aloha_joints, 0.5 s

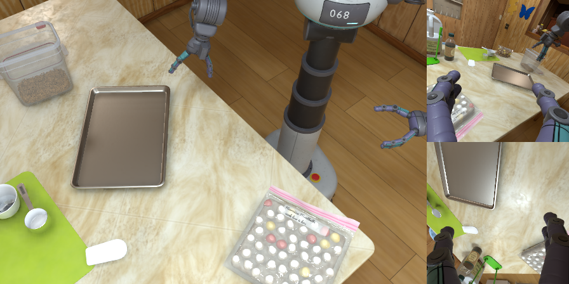R joints 165 19 -24 123 -48 -26 -99, 277 -362 305, 18 -26 -95, -32 89 -31, 83, tips 0 -50 96, 8 49 97, -8 49 97. L joints 114 28 25 78 58 -65 -29, 424 73 339, 14 -99 -9, -95 -16 25, 71, tips 0 40 97, 8 -42 98, -8 -42 98. Torso joints 399. Camera 981 -218 1020, -57 -7 -82, -12 99 -1
[1.991, 0.493, 0.439, 1.368, 1.009, -1.128, -0.503, 0.85, 0.000, 0.040, 0.097, 0.008, -0.042, 0.098, -0.008, -0.042, 0.098, 2.887, 0.337, -0.414, 2.144, -0.832, -0.458, -1.725, 1.00, 0.000, -0.050, 0.096, 0.008, 0.049, 0.097, -0.008, 0.049, 0.097, 0.399]

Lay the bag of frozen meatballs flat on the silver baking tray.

[2.051, 0.424, 0.405, 1.330, 1.142, -0.921, -0.200, 0.92, 0.000, 0.044, 0.096, 0.008, -0.044, 0.097, -0.008, -0.044, 0.097, 2.863, 0.403, -0.445, 1.972, -0.946, -0.439, -1.878, 1.00, 0.000, -0.050, 0.096, 0.008, 0.049, 0.097, -0.008, 0.049, 0.097, 0.399]
